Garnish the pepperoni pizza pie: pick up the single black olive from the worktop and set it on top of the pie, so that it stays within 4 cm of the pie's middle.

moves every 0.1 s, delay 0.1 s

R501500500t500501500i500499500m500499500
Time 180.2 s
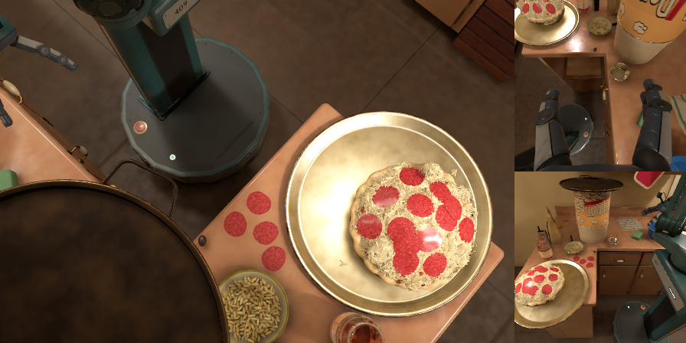C577 R415675323552565444431493428106t500437622i510562623m490562623e431603360

R506503496500500501500t500509500i500491500m500491500
R513509489501501502500t500512500i500488500m500488500
R520515481501501503500t500511500i500489500m500489500
R526520475501501504500t500509499i500490499m500490499
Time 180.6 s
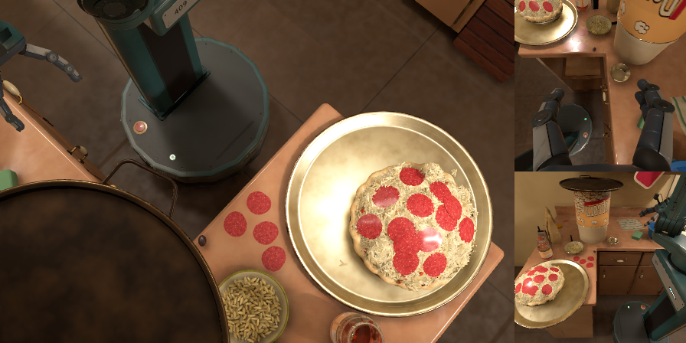C577 R420679318550567445431492428089t500447623i510551624m490551624e434603359

R531524471501502505500t500507499i500490499m500490499e518503486
R534527469501502506500t500506500i500489500m500489500e521507483
R536528469501502506500t500506500i500488500m500488500e522508484
R537527470502502506500t500507500i500488500m500488500e521508484
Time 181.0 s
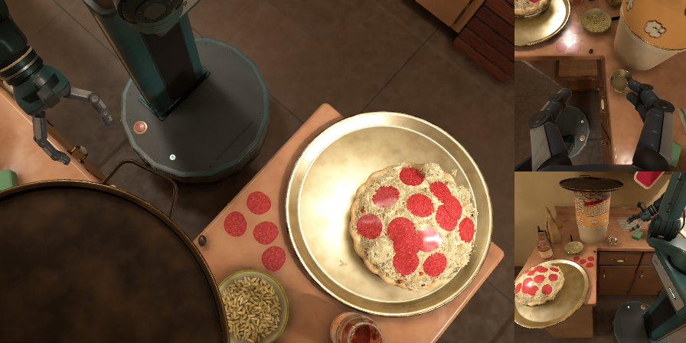C577 R434691304544571445430488429070t500455622i510539623m490539623e442606352

R537527472502503506500t500507500i500488500m500488500e522509484
R537528473501503506500t500508500i500488500m500488500
R538530475501502506500t500508500i500489500m500489500
R539530478501502506500t500508500i500495500m500495500
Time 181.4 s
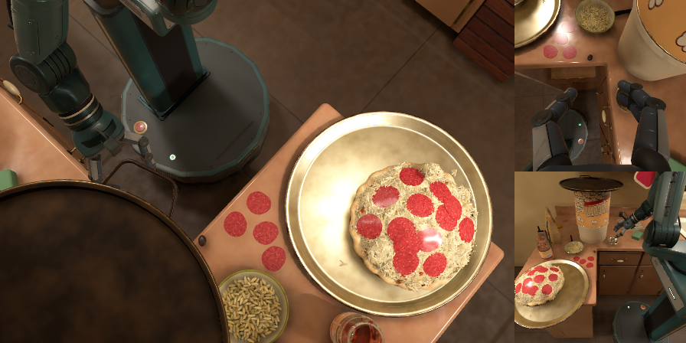C577 R450704292536576446429484431048t500464622i510526623m490526623e450611343

R539532480501502506500t500510500i500495500m500495500
R537535482501502506500t500512500
R530535482501502506500t500504499i500495499m500495499
R522533482501502505500t500512497i500489497m500489497
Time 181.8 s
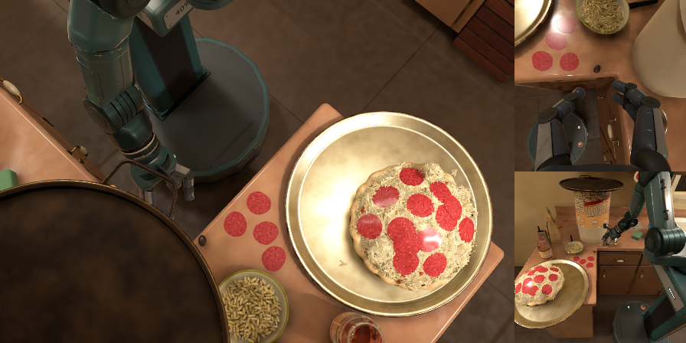C577 R466719284528580447429480432032t500475622i510521623m490521623e460621334

R514527483500502504500t500503499i500498499m500498499
R508520485500502503500t500511497i500494498m500494498
R504512490t500498502i500506502m500506502
hold
